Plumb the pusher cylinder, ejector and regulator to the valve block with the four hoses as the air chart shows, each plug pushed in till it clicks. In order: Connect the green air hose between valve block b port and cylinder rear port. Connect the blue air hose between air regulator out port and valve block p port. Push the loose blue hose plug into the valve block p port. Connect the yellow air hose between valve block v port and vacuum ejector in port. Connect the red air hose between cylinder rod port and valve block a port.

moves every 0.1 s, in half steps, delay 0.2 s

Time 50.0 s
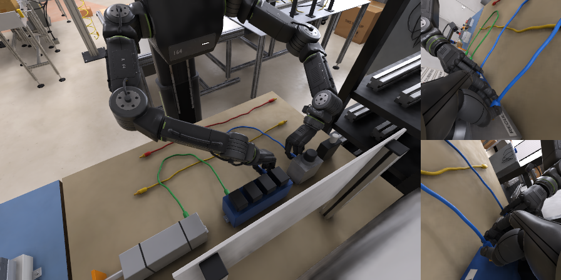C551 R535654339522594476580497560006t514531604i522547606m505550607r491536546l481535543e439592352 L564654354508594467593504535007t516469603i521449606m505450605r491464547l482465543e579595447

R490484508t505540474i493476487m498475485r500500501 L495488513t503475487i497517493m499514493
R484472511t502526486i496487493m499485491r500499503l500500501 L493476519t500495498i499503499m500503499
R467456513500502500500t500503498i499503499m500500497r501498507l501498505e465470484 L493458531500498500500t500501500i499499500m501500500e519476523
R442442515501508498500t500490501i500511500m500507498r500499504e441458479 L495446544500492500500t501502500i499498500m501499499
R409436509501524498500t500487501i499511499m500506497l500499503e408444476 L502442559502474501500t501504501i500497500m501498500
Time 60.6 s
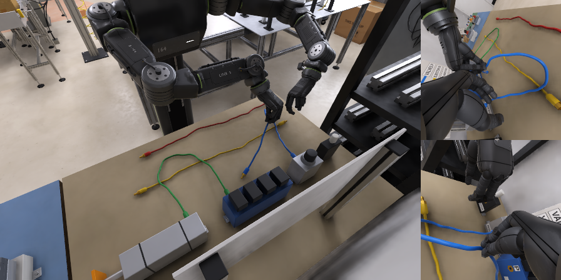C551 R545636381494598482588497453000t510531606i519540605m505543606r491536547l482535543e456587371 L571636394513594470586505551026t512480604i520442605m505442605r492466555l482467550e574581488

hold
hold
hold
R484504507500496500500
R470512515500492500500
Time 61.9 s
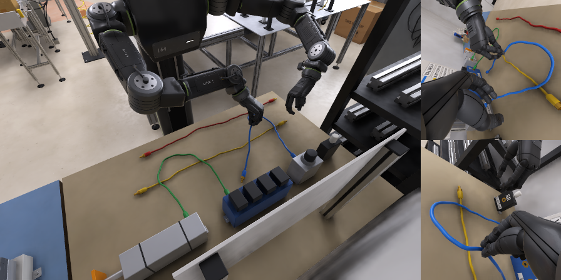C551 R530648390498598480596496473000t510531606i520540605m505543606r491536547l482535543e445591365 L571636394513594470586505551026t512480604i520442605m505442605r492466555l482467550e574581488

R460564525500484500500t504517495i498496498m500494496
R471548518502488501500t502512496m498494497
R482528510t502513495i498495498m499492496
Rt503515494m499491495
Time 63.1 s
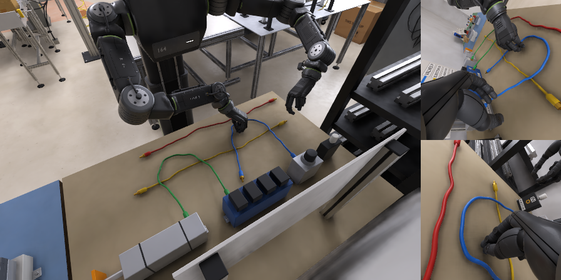C551 R520664396501598481599497490000t511536605i519540605m505543606r491534553l482533548e436600365 L571636394513594470586505551026t512480604i520442605m505442605r492466555l482467550e574581488

Rt501488500i501515499l501500501
Ri500510499r500499501
Ri499504500
Ri499501500
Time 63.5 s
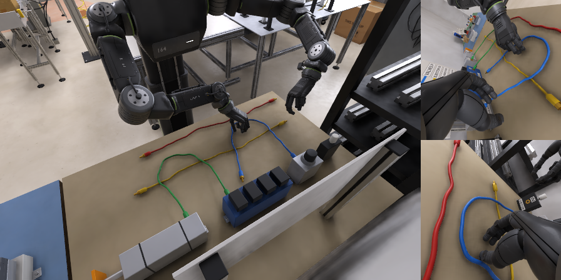C551 R520664396501598481599497490021t513523605i521555606m505556605r491534555l482533549e436600365 L571636394513594470586505551026t512480604i520442605m505442605r492466555l482467550e574581488

R497492501i500499500
R497474501
R495452492
R489428475
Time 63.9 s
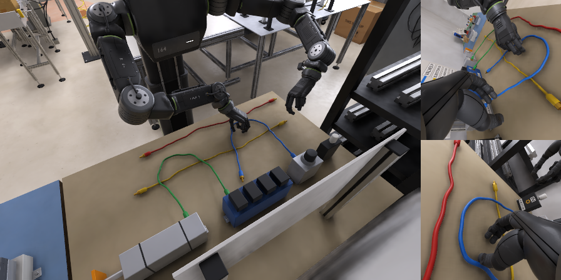C551 R520664396501598481599497490026t513520605i520559605m506558605r491533556l482533550e436600365 L571636394513594470586505551026t512480604i520442605m505442605r492466555l482467550e574581488

R481416449500496500500e470434461
R469420414500490500500
R460432383500486500500
R453450363500484500500
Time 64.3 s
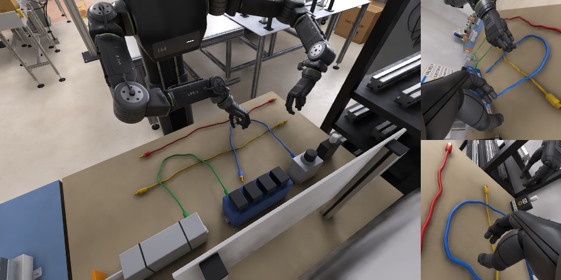C551 R519654393501598481599497490026t513520605i520558605m506558605r491533556l482533550e434594361 L571636394513594470586505551026t512480604i520442605m505442605r492466555l482467550e574581488

R451466359500484500500
R454482366500486500500e429442479
R460492383501486498500
R471500408500488500500
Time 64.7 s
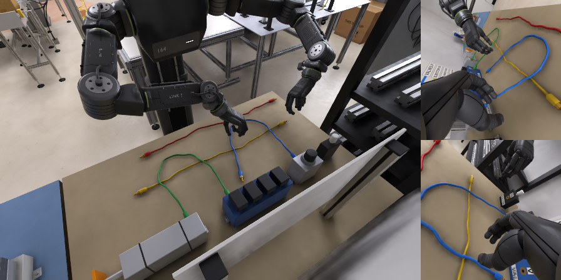C551 R512645372503598481600497499026t513520605i520558605m505558605r491533556l482533550e420582354 L571636394513594470586505551026t512480604i520442605m505442605r492466555l482467550e574581488

R478502436
R486502464498496499500
hold
hold
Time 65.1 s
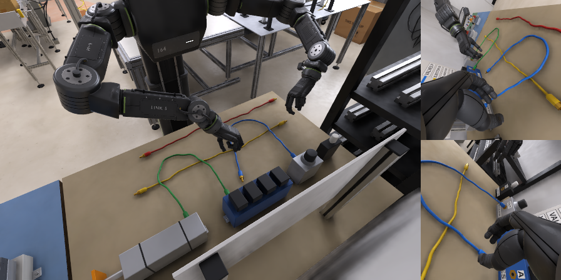C551 R507645355504598481600497506026t513520605i520558605m505558605r491533556l482533550e412575352 L571636394513594470586505551026t512480604i520442605m505442605r492466555l482467550e574581488

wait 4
R498500503
hold
hold
hold
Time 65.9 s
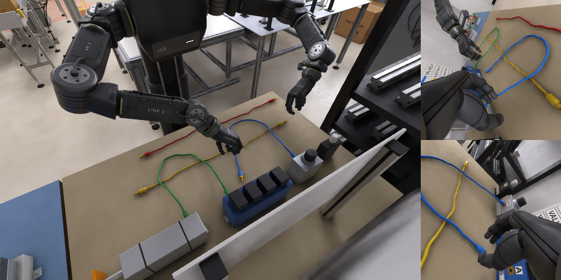C551 R506645353505598481600497507026t513520605i520558605m505558605r491533556l482533550e412575352 L571636394513594470586505551026t512480604i520442605m505442605r492466555l482467550e574581488

B502501500
R497500501 B511506500
B523513500
B530517499
B528516499
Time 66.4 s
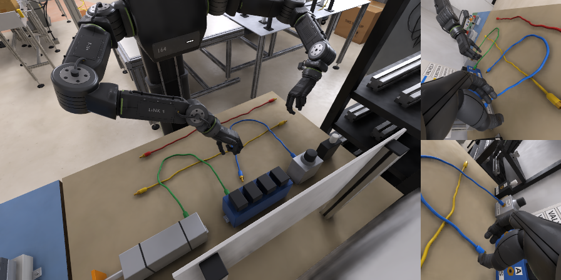C551 R507645353505598481600496507026t513520605i520558605m505558605r491533556l482533550e413575351 L572635393513594470586504551026t512480604i520442605m505442605r492466555l482467550e576581487

B517510500
hold
hold
hold
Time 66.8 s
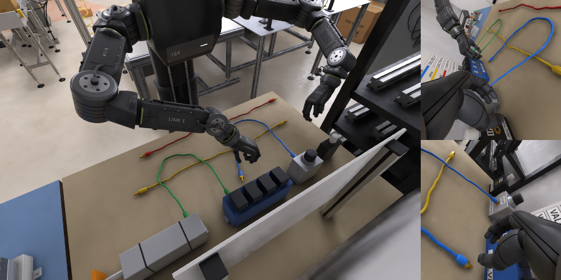C551 R520647345504598481600497507026t513520605i520558605m505558605r491533556l482533550e424575345 L586638385512595470586505550026t512480604i520442605m505442605r492466555l482467550e587581480

hold
hold
hold
hold
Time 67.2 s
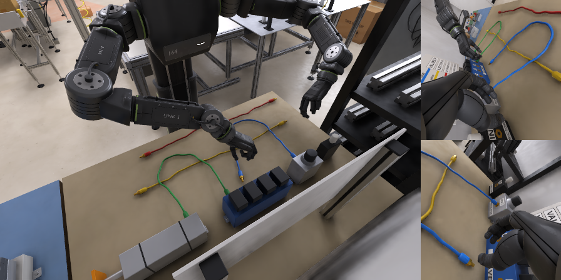C551 R517645347505598481600496507026t513520605i520558605m505558605r491533556l482533550e424575345 L582635387513594470586504550026t512480604i520442605m505442605r492466555l482467550e587581481

R492494505500500500500
hold
hold
hold
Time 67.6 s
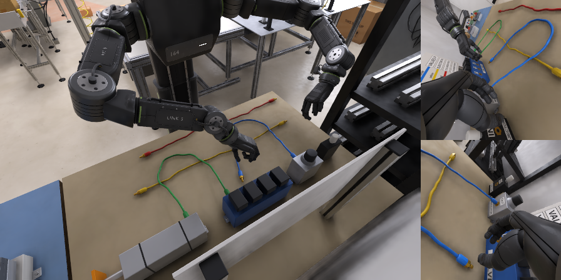C551 R518645346505598481600497507026t513520605i520558605m505558605r491533556l482533550e424575345 L584636386513594470586505551026t512480604i520442605m505442605r492466555l482467550e587581481

R498516496500498500500
R494532494500496500500
R489556491500494500500
R488572488501492498500
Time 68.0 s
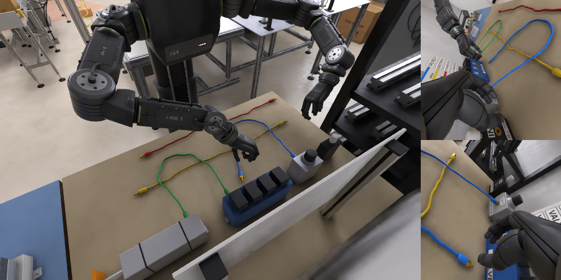C551 R518646346504598481600497507026t513520605i520558605m505558605r491533556l482533550e424575345 L584636386513595470586505550026t512480604i520442605m505442605r492466555l482467550e587581481

R490576489
R492572493
R495558497500498500500
R496542500
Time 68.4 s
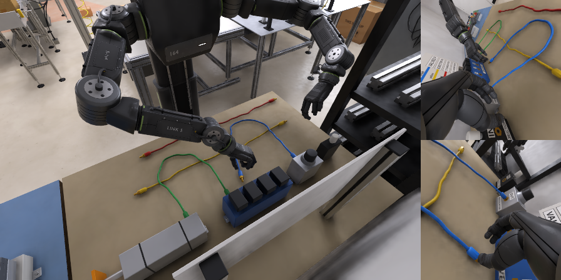C551 R517656344505598482599497511026t513520605i520558605m505558605r491533556l482533550e425580346 L584636386513594470586504551026t512480604i520442605m505442605r492466555l482467550e587581481

hold
R496510502
hold
R497504501
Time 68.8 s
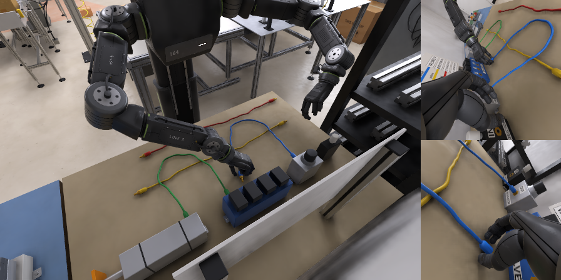C551 R517664343505598482599497512026t512520605i520558605m505558605r491533556l482533550e426585347 L584636386513594470586505550026t512480604i520442605m505442605r492466555l482467550e587581481

Rt501500500
hold
Rt501505500i500496500m500495500
R498502499
Ri500496500m500495500
Rt501505500i500495500m500495500
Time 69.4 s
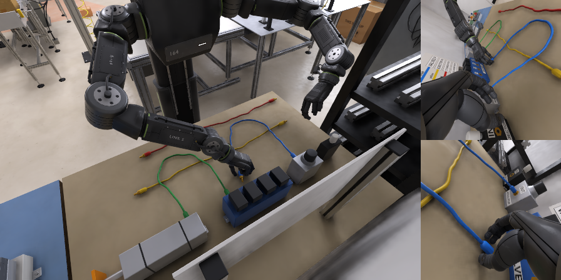C551 R517664344505598482599497512025t512520604i520558605m505557605r491533556l482533550e427585347 L584636386513594470586505550026t512480604i520442605m505442605r492466555l482467550e587581480

R497502501t501505500i500495500m500495500
Rt500505500i500495500m500494500
Rt500500499i500494500m500499500
Ri500494500
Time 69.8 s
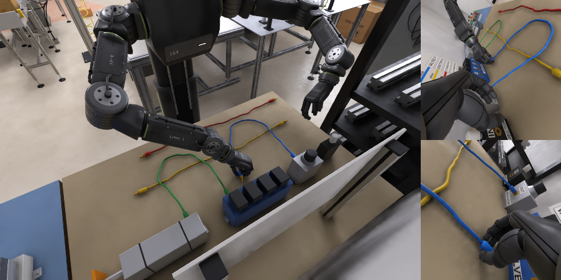C551 R517664343506598482599496512015t512525605i520554606m506551606r491533556l482533550e427585347 L584636386513594470586505550026t512480604i520442605m505442605r492466555l482467550e587581480

Ri500494500
Rt500501500i499494499
Rt501509498i499495498m499494498r500500499
Rt502518495i498492496m499491496r500500498l500500498
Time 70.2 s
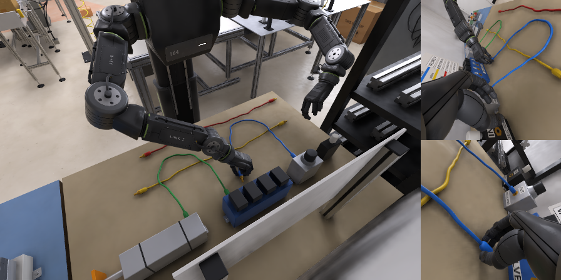C551 R517664343506598482599496512013t512524604i521549606m506550606r491533556l482533550e427585347 L584636386513594470586505551026t512480604i520442605m505442605r492466555l482467550e587581481

Rt503524491i497489495m499489494r500500497
hold
R497494501r500500498l501500498 L494500499
R497482501r500500498 L488504493
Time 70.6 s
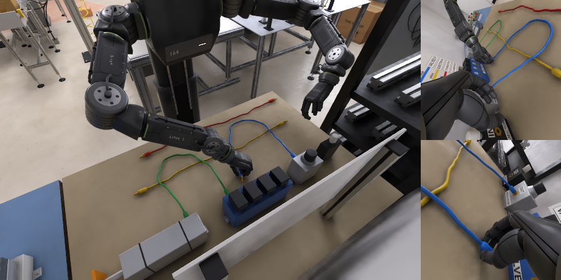C551 R517664344506598482599496512010t512526604i520548605m505548605r491533554l482533548e427585347 L584636386513594470586505551026t512480604i520442605m505442605r492466555l482467550e587581481

R504462505498496499500i498488495m500490495r500500498l501501498 L476508486
R512442512498490499500t502515495i499491497m500493497r500500498l500500498e510452492 L464514479
R526434522500478500500r500500498l500500498e535436493 L450520470
R542434532500462500500r500500498l500500498e553428497 L441526463
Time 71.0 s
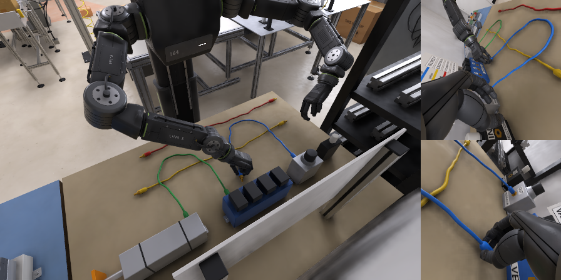C551 R517662344506598482599496512009t512526604i519548606m505548605r492533551l483533546e426584346 L582637385513595470586504550026t512480604i520442605m505442605r492466555l482467550e587581480

R550448534500452500500r500501498l500501499e559456502 L437528458
R553466532500446500500t502518494i498490496m500491496l500501499 L435530457
R542484527500454500500t502520493i498489496r500501499 L440526460
R528496519501466498500t502522492i498488495m499490495r500501499l500501499 L448520467
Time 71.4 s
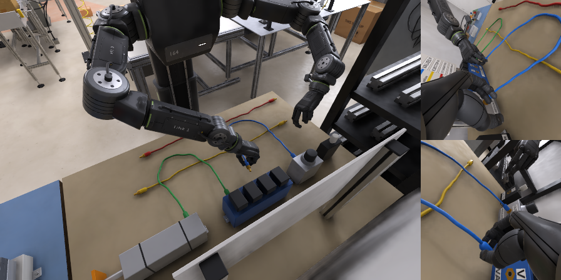C551 R523652348509598483595497530010t512526604i520548606m505548605r492533549l482533544e432574346 L574641380513595470586504551026t512480604i520442605m505442605r492466555l482467550e587584474

R513502510501480498500 L462512478
Rm499489495r500501499 L478506490
Rt502519493i498491496m500491496
R498500503t502516495i498492497m500492497r500501499
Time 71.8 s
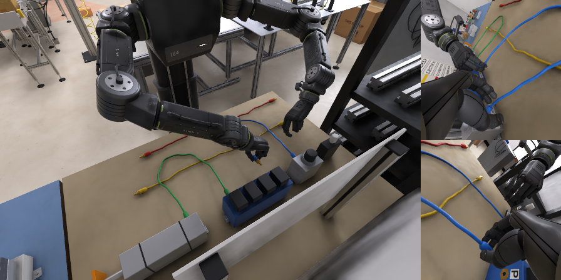C551 R530651351512598485587497550009t512526604i520548606m505548605r492535548l482535543e437578347 L565645373513595470586504551026t512480604i520442605m505442605r492466555l482467550e586587468

hold
hold
R501506491500502500500
R504512481500504500500
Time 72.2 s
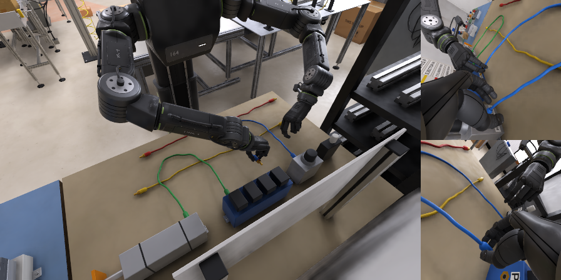C551 R530651351513598485586497551010t512526604i520548606m506548606r492536547l482535543e437579347 L564645373513594470586504550026t512480604i520442605m505442605r492466555l482467550e585588468

R510516471498508499500
R516512465498508499500
R515508467498508499500
R514502473t503517494m499492496
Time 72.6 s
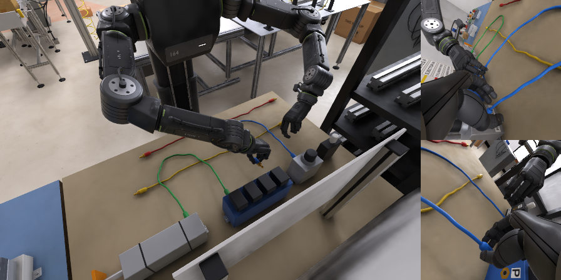C551 R531653348512598485587497550010t512526604i520548606m506548606r492536547l482535543e438581348 L564645373513594470586504550026t512480604i520442605m505442605r492466555l482467550e585588468

R507500483t503520493i498491496m499491495
Rt502516495i498492497m499492496
hold
R497498501
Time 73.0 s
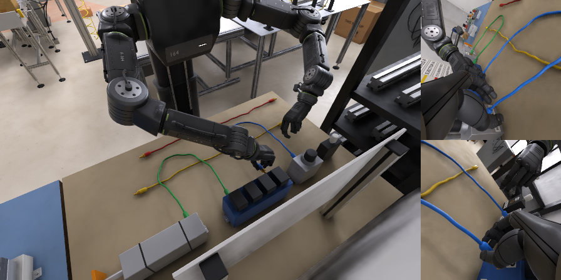C551 R533654343512598484588497547010t512526604i520548605m505548605r492536547l482535543e441583349 L564646373513594470586504550026t512480604i520442605m505442605r492466555l482467550e585588468

Rm500493497
hold
hold
hold
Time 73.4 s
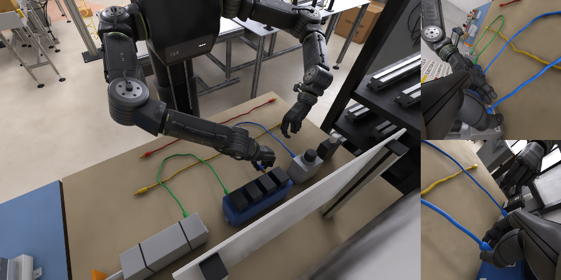C551 R534654343512598484588497547010t512526604i520548605m505548605r492536547l482535543e441584349 L564645373513594470586504550026t512480604i520442605m505442605r492466555l482467550e585588468

R498496499
hold
hold
hold
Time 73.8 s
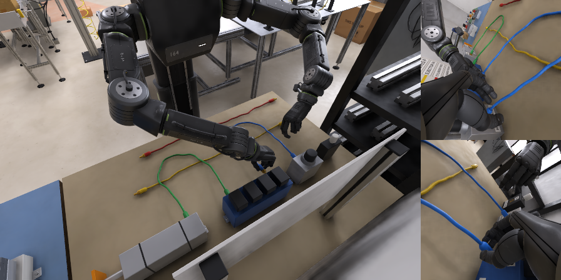C551 R534654343512598484588497547010t512526604i520548605m506548605r492536547l482535543e441583349 L564645373513594470586504550026t512480604i520442605m505442605r492466555l482467550e585588468

R499498497
R501498494
R504498493
R504498493
R503498490498498499500
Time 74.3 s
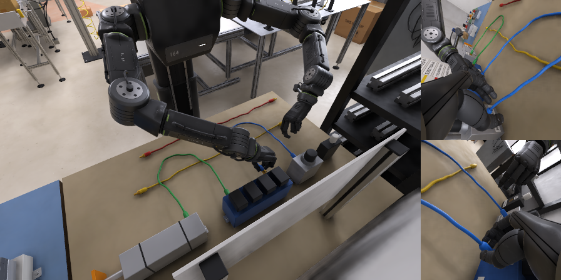C551 R534654342512598484588497547010t512526604i520548605m506548605r492536547l482535543e441584349 L564645373513594470586504550026t512480604i520442605m505442605r492466555l482467550e585588468

R502498492
hold
R499498497498500499500
Rt501519493m499492496
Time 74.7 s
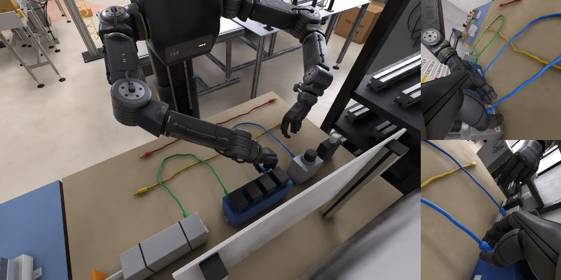C551 R535654341513598484588497547010t513526604i520548606m506548605r492536547l482535543e442585349 L564645373513594470586504550026t512480604i520442605m505442605r492466555l482467550e585588468

Rt501521492i498490496m499491495
Rt501523491i498489496m499490495
hold
Rt503533483i496483492m499485491r500500501
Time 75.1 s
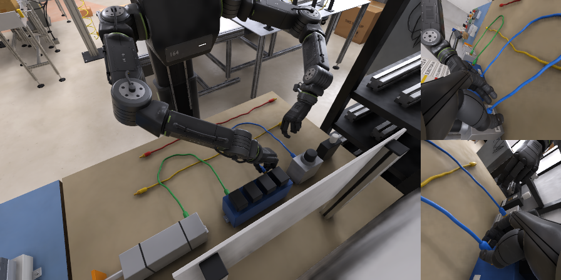C551 R535653340513598483588497547009t513526604i520548606m505548605r492536547l482535543e442585350 L564645373513594470586504550026t512480604i520442605m505442605r492466555l482467550e585588468

Rt505541474i495478488m498480487
R498498496498498499500t506542473m499479487r499500500
R498500492493494496500t506543472i492478489
R498500487490490494500i494476488
R499502483488488493500i494475487
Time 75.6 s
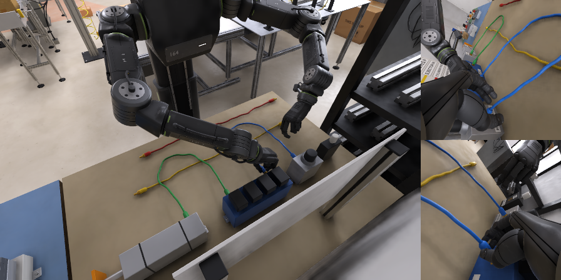C551 R535653340513598483588497548008t513527604i521548606m505547605r491536547l482535543e442585349 L564645373513594470586504550026t512480604i520442605m505442605r492466555l482467550e585588468

R500502481488488493500t504541473m498478487r500501500
R499502483491488492500
R500500481491490492500e501506503
R501500479491492492500
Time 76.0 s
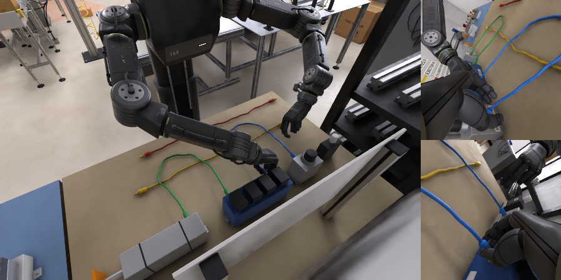C551 R535654339518596478584497554008t515528604i521549606m506548605r491536547l482535543e442587350 L564645373513594470586505551026t512480604i520442605m505442605r492466555l482467550e585588468

R502500480491494495500
R502502480493496496500t504540473m497477485
R502502480495498497500
hold
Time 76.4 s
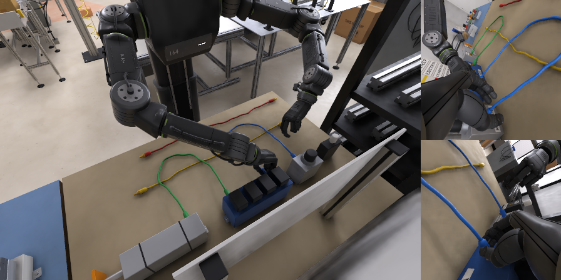C551 R535654338522594475581496559008t516529603i521550606m506548605r491536547l482535543e441587350 L564645374513594470586505551026t512480604i520442605m505442605r492466555l482467550e585587467

hold
hold
hold
R500500484
hold
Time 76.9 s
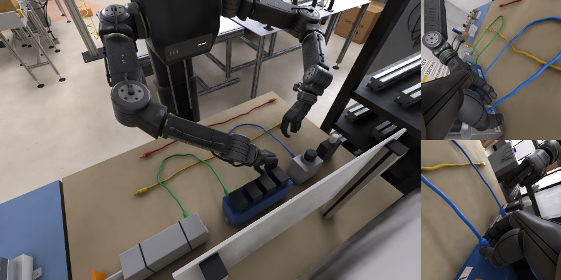C551 R536654337523594475580496560007t517529603i521550607m506548605r491536547l482535543e441588350 L564645373513594470586505551026t512480604i520442605m505442605r492466555l482467550e585587467

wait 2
R499500490
R497500498
R496498502
R495498504
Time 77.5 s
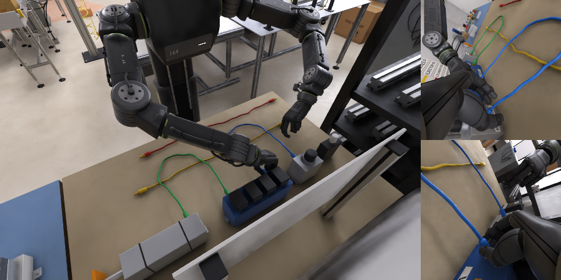C551 R536654337524594474580496560007t517530603i521550607m506548605r491536547l482535543e441588350 L564645373513594470586505550026t512480604i520442605m505442605r492466555l482467550e585587467

R495498504
R495498504
hold
Rt504538477i494475487m498479487
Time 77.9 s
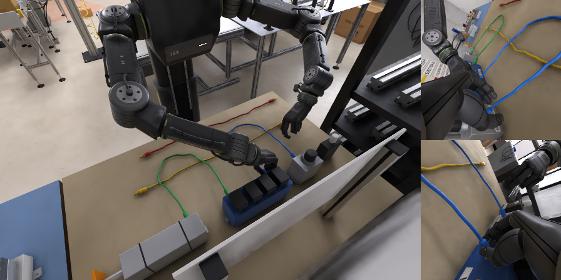C551 R536654338523594474580496559007t516529603i521550607m506548605r491536547l482535543e440587349 L564646373513594470586505550026t512480604i520442605m505442605r492466555l482467550e585587467

Rt503532483i495479490m498482490r500500499l500501500
Rt502530485m499483491
Rt501517494i497490496m499491496
Rt500501499i498501500m500501500r500500501l500499500
